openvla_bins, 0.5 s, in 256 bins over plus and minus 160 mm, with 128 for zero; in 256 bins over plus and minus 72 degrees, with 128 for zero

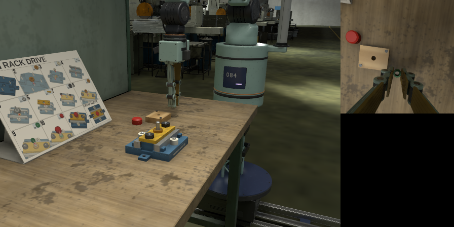R 14 -52 1304, -1 96 29, 41 -26 87, 21. Base. Camera 401, 1 -96 -30

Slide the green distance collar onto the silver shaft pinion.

114 132 25 128 125 126 16 128 128 128
